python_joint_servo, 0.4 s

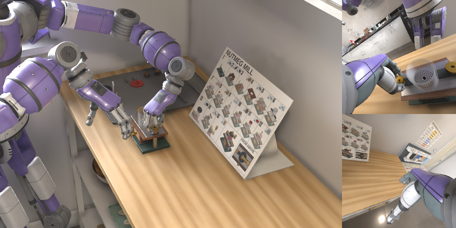R joints 89 50 -61 124 -123 95 -116, 457 -155 315, 0 0 -100, 100 0 0, 96, tips 15 -12 123, 21 106 124, 4 106 125, -13 107 122. L joints 80 44 -83 73 115 -79 -96, 443 191 93, -2 0 -100, 47 88 0, 20, tips 15 -30 124, 23 -64 125, 6 -65 125, -11 -43 56. Torso joints 517. Base. Camera 1050 -1220 1120, -31 79 -54, 93 36 0
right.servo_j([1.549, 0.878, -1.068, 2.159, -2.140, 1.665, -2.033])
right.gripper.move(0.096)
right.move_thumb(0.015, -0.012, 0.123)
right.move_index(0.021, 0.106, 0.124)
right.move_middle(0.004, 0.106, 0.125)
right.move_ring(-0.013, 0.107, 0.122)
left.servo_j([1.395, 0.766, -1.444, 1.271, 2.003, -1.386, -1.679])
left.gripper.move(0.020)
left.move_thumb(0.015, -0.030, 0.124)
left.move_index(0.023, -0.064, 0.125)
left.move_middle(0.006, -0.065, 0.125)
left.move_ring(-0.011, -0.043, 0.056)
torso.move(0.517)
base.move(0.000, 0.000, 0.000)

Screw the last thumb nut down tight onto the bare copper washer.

right.servo_j([1.551, 0.878, -1.066, 2.161, -2.137, 1.667, -2.032])
left.servo_j([1.479, 0.505, -1.538, 1.023, 1.859, -1.782, -2.195])
left.gripper.move(0.006)
left.move_thumb(0.015, -0.032, 0.124)
left.move_index(0.023, -0.063, 0.125)
left.move_middle(0.006, -0.064, 0.125)
left.move_ring(-0.010, -0.043, 0.056)
